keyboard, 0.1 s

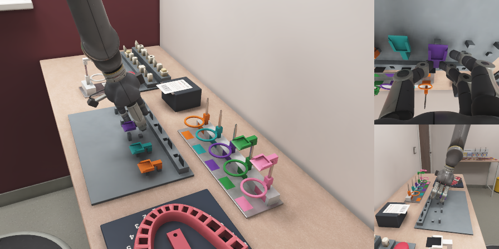R -124 531 800, 29 94 19, -43 -5 90, 9, tips 0 -19 177, 30 38 178, 0 14 179, -30 38 178. Base. Camera 1463, 2 56 83, 100 -4 0

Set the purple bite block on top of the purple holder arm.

> d12 r17 s6 x9
